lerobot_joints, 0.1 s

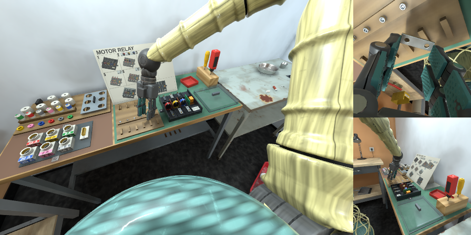R joints 138 22 47 117 -28 -54 91, 546 37 76, -28 24 -93, -63 -77 -1, 41. Torso joints 435. Camera 127 -18 482, 66 -15 -74, -22 -98 0
{"j1.pos": 137.7, "j2.pos": 21.8, "j3.pos": 47.2, "j4.pos": 116.7, "j5.pos": -27.6, "j6.pos": -53.7, "j7.pos": 91.0, "grip.pos": 36, "t1.pos": 434.9}

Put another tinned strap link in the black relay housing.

{"j1.pos": 140.8, "j2.pos": 23.9, "j3.pos": 43.6, "j4.pos": 119.0, "j5.pos": -26.8, "j6.pos": -50.6, "j7.pos": 97.0, "grip.pos": 28, "t1.pos": 434.8}
